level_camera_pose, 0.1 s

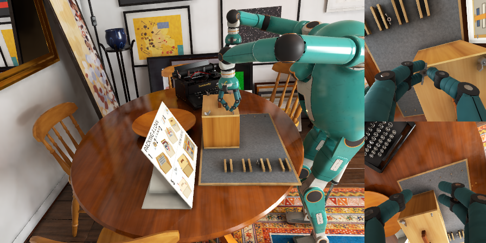R 259 399 1548, 0 100 1, 93 1 -35, 40, tips 0 -29 145, 12 28 146, -12 28 147. L 172 503 1117, 4 100 -1, -91 4 40, 4, tips 0 11 146, 12 -8 147, -12 -11 147. Base. Camera 736, -4 44 89, 100 9 0
R565600637500600501593501465040t500500500i500500500m500500500 L543626529504600499409504540004t500500500i500500500m500500500 B500500500

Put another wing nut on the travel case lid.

R565600637500600501593500465040 L546623534505600501400505507000t500492497i500505498m500508497
